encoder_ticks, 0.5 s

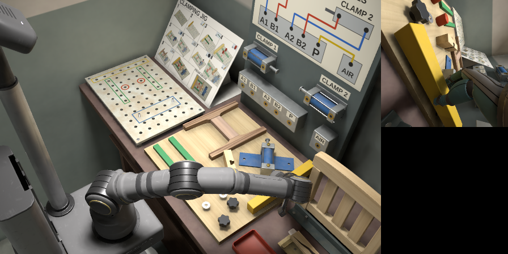R joints 51 55 25 59 28 73 -145, 561 -220 64, 50 0 -86, 0 100 0, 24, tips 13 24 107, 19 60 108, 2 60 109. Torso joints 440. Base. Camera -103 -643 1078, 40 57 -71, 82 -58 0
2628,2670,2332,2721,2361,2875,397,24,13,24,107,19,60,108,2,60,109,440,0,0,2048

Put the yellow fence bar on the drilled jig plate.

2660,2560,2349,2738,2377,2950,448,9,12,53,98,18,45,105,3,46,105,441,0,0,2048
